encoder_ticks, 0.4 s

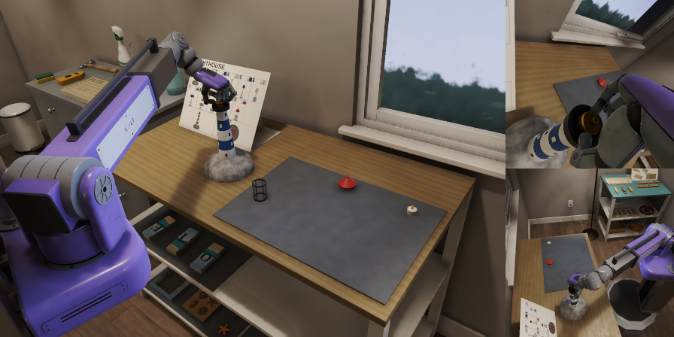R joints -43 97 143 -37 -94 83, 595 353 1047, 0 0 -100, 72 -70 0, 11, tips 17 25 105, 17 69 106, 7 32 71, -8 28 65, -17 31 57. Torso joints 676. Camera 23 -703 1565, 45 71 -54, 81 -58 -9
1563,3149,143,1627,981,2997,11,17,25,105,17,69,106,7,32,71,-8,28,65,-17,31,57,676

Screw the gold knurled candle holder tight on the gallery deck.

1622,3158,73,1790,1276,2496,16,17,22,105,16,73,106,7,34,80,-8,29,71,-17,31,62,676
